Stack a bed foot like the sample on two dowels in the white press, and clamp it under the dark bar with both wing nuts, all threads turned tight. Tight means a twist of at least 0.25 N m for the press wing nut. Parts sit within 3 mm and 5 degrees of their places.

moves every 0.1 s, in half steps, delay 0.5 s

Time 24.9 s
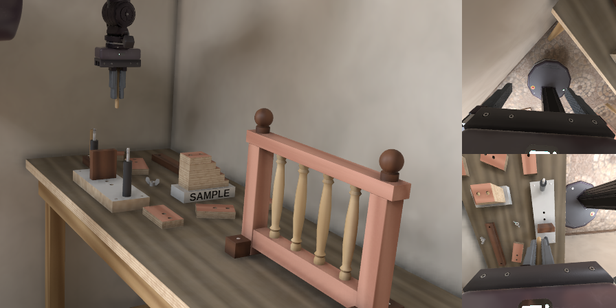C514 R426583669501600500415501447009e471487619 L326602685500600500595500469110e280565610

hold
R498500501
R494506494 L497500499500494500500
R489518490503500501500 L499500498500486500500
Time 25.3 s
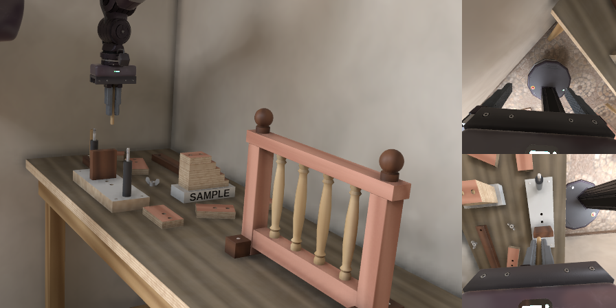C514 R425590667500600499415500447009e471490621 L326601685500600500595500469110e280565610

R489548490e501536506 L498498497500484500500
R493580492e502560511 L496498498500484500500e500502504
R497600495500498500500e498566517 L497500499500484500500
R496604498e494552529 L498500501500484500500
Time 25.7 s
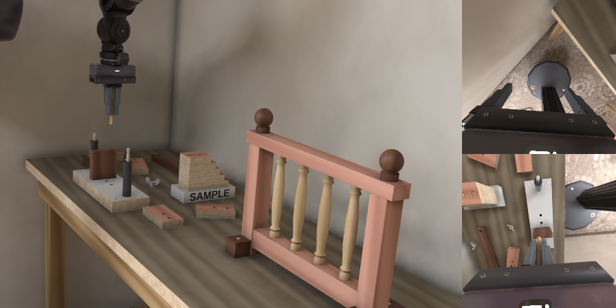C514 R425591667501600499415500447009e471490621 L326602685500600500595500469110e280565610

R497584499e493542523 L497500499500484500500
R497558499e495538507 L497500499502486499500
R496528498 L498500497501492497500
hold
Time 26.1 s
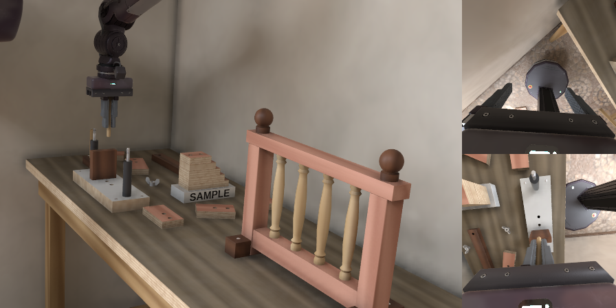C514 R423599665500600500415500447009e471497622 L326601685500600500598500478110e280566611

R499498498
L497500499
hold
hold
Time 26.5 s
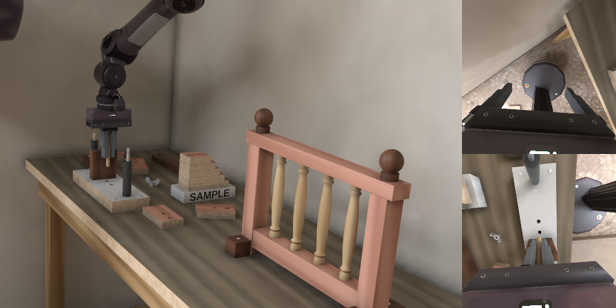C514 R423620665500600500415500447009e470508627 L326602685500600500600500491110e278565611

R496498500
R497498502 L495498499
hold
R497498499 L496500498
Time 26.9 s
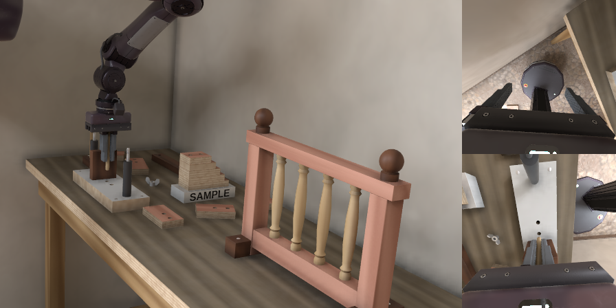C514 R423622665500600500416500447009e470508627 L326601685501600500600499493110e279565611

hold
hold
hold
hold
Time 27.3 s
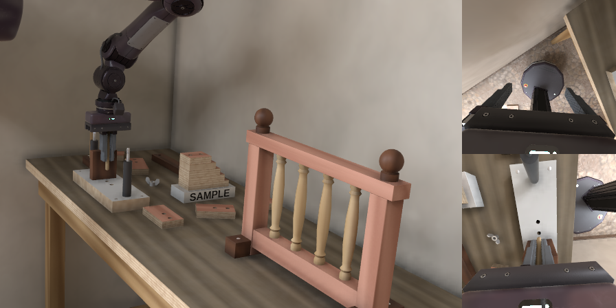C514 R423622665500600500416500446009e470508627 L326601685501600500600499492110e279565610

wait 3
R500516496
R501532495
R500532496
R497522499
R496514498
R497510499
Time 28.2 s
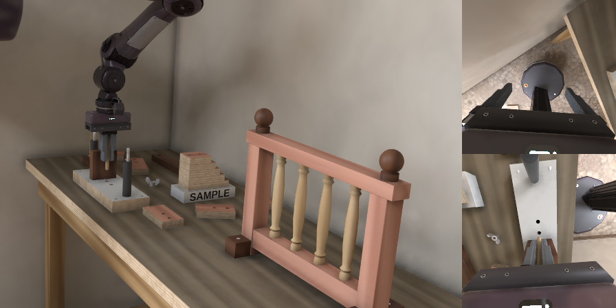C514 R423621665500600500416500446009e470508627 L325601685501600500600499492110e279565610

R499508498
R499508498
hold
R497500499
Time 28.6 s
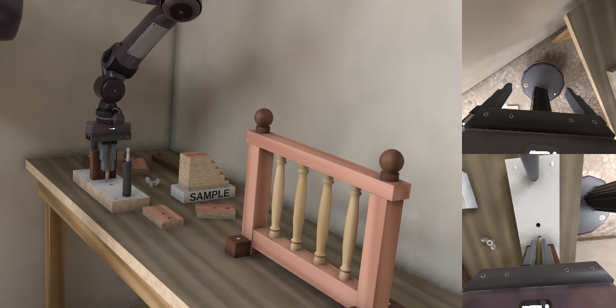C514 R423628665500600500415500447009e469511629 L325601685500600500600499492110e279565610

hold
hold
R497510499
R497520499
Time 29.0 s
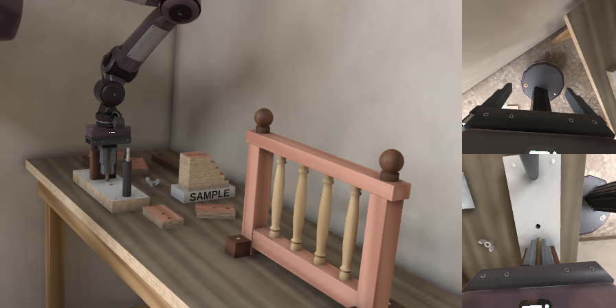C514 R424631665500600500416500446009e468513629 L325601685501600500600499492110e279565610

R500528496
R501536495
R503542494498500501500
R503542494e491516517
hold
